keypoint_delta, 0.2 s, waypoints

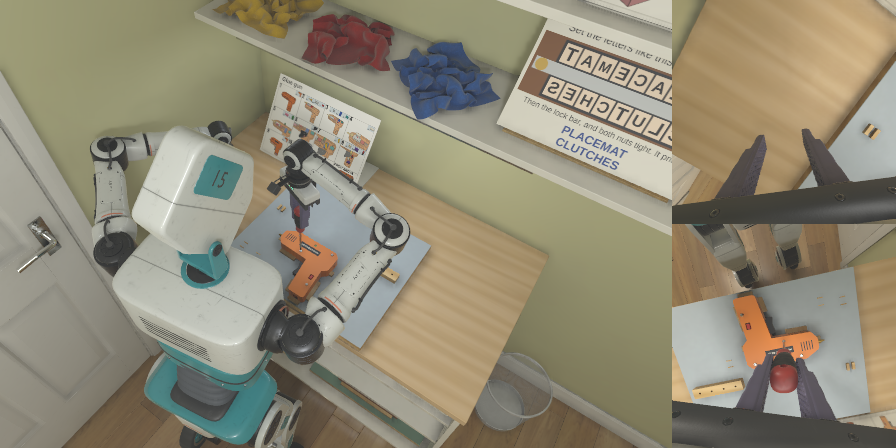R -57 1121 871, 0 100 0, -58 0 82, 32. L -298 1251 1076, 0 100 0, 99 0 13, 55. Base. Camera 1342, 3 79 61, 100 -4 0

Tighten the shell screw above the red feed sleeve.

R500500500506500523493500477 L500500500 B500500500
